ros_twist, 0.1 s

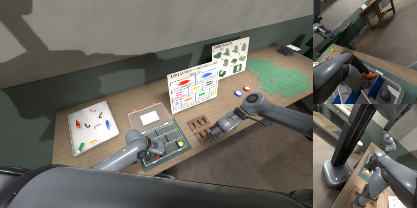R 376 -300 155, -6 5 -100, -50 86 7, 96, tips 17 -13 122, 29 105 124, 6 107 125, -13 40 66. L 270 12 32, 0 -5 -100, -5 100 -5, 9, tips 17 -27 124, 25 -61 126, 6 -44 68, -13 -41 60. Base. Head 6 54. Camera 123 7 729, 58 6 -81, 10 -99 0

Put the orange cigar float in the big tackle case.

right_twist: {linear: {x: 0.000, y: 0.000, z: 0.000}, angular: {x: 0.00, y: 0.00, z: 0.00}}
right_gripper: {position: 0.096}
right_thumb: {thumb_x: 0.000, thumb_y: 0.000, thumb_z: 0.000}
right_index: {index_x: 0.000, index_y: 0.000, index_z: 0.000}
right_middle: {middle_x: 0.000, middle_y: 0.000, middle_z: 0.000}
right_ring: {ring_x: 0.000, ring_y: 0.000, ring_z: 0.000}
left_twist: {linear: {x: 0.000, y: 0.000, z: 0.000}, angular: {x: 0.00, y: 0.00, z: 0.00}}
left_gripper: {position: 0.015}
left_thumb: {thumb_x: 0.000, thumb_y: 0.023, thumb_z: -0.010}
left_index: {index_x: 0.011, index_y: -0.059, index_z: -0.012}
left_middle: {middle_x: 0.000, middle_y: 0.000, middle_z: 0.014}
left_ring: {ring_x: 0.000, ring_y: 0.000, ring_z: 0.015}
cmd_vel: {linear: {x: 0.000, y: 0.000}, angular: {z: 0.00}}
head: {pan: 0.00, tilt: 0.00}
